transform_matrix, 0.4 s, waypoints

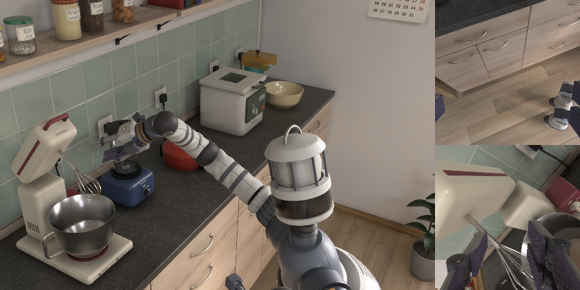R 531 -367 372, 76 -41 -51, -61 -18 -77, 43. L 329 242 270, 26 -56 -78, -92 -39 -3, 120. Camera 516 863 1043, -23 -85 -48, -97 25 2
right matrix: -0.224 -0.610 0.760 0.531 -0.897 -0.177 -0.406 -0.367 0.382 -0.772 -0.508 0.372; gripper: 0.043
left matrix: 0.288 -0.921 0.263 0.329 -0.731 -0.389 -0.561 0.242 0.619 -0.031 -0.785 0.270; gripper: 0.120

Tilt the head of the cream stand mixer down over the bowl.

right matrix: -0.496 -0.280 0.822 0.574 -0.865 0.075 -0.496 -0.355 0.077 -0.957 -0.279 0.463; gripper: 0.038
left matrix: 0.288 -0.921 0.263 0.329 -0.730 -0.389 -0.562 0.242 0.620 -0.031 -0.784 0.270
